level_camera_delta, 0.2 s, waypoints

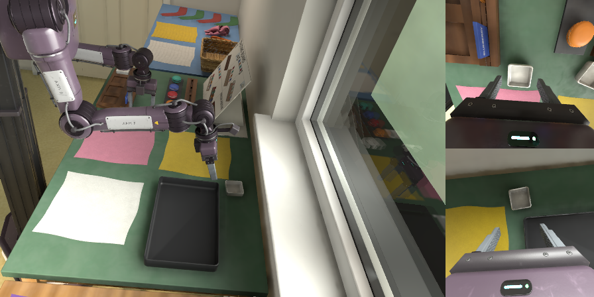R 91 753 863, 30 96 0, 0 0 -100, 85. L -210 793 1230, 0 100 0, 100 1 -1, 76. Base. Camera 846, 10 61 78, 99 -16 0

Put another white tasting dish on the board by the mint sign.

R500500501 L499533499499498500500 B500499500
